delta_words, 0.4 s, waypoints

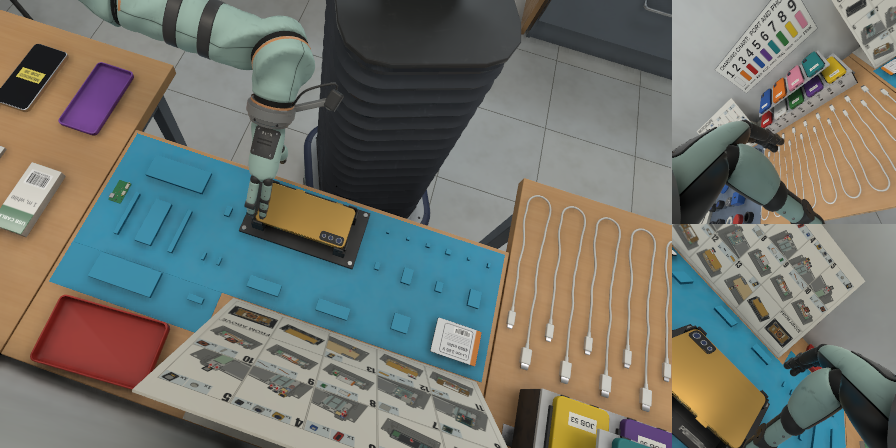R -56 609 299, 0 100 0, -31 0 -95, 81, tips 13 -10 103, 18 89 104, 3 90 105. L 632 424 313, 0 100 0, -7 0 100, 81, tips 13 10 103, 18 -89 104, 3 -89 105. Base. Camera 724, 7 93 36, 100 -8 0

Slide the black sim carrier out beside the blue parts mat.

R right 0t500500500i500500500m500500500 L right 0 close 10i496500500m500540486 B500500500
